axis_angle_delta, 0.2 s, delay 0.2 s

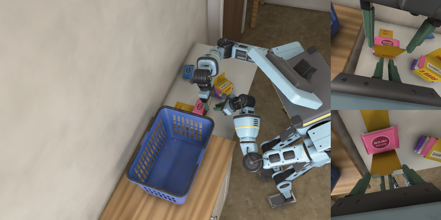R 471 -210 153, -17 11 -98, -54 -84 0, 89. L 439 -181 127, 59 -46 -66, -61 -79 0, 14. Base. Camera 730 810 1566, 0 -59 -81, -98 16 -12

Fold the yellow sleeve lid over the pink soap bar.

right position: 0.0 0.0 0.1; rotation: -0.56 -0.56 0.61 0.1; gripper: 8.6
left position: 0.6 -1.3 0.2; rotation: -0.85 -0.27 -0.45 0.2
base: 0.0 0.0 0.0
